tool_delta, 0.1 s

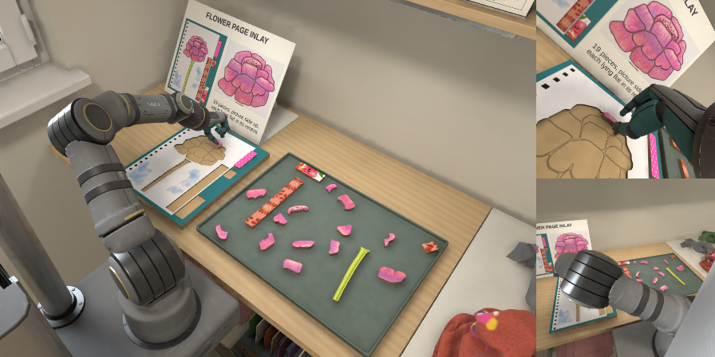R -129 804 962, 8 99 10, 72 -13 68, 6, tips 13 26 104, 13 53 105, 5 37 61. Base. Camera 845, 1 71 71, 100 -1 0

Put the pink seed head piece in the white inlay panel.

R464500490502502485502t500498500i500501500m500500500 B500500500
